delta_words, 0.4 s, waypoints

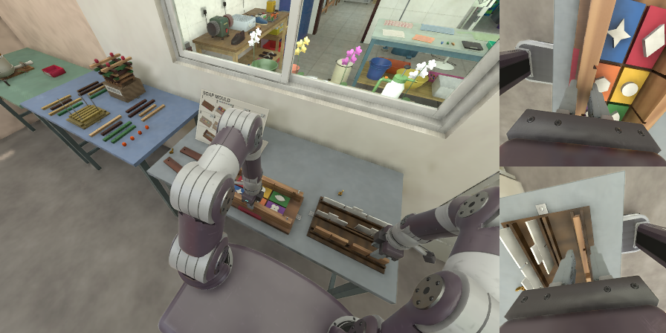R 465 745 196, 0 100 0, -47 0 -88, 30. L 11 774 403, 1 100 0, 48 0 88, 24. Base. Camera 836, 0 78 62, 100 0 0

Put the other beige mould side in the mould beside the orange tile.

R right 0 L down 2 away 1 tipaway 0 open 16 B500500500
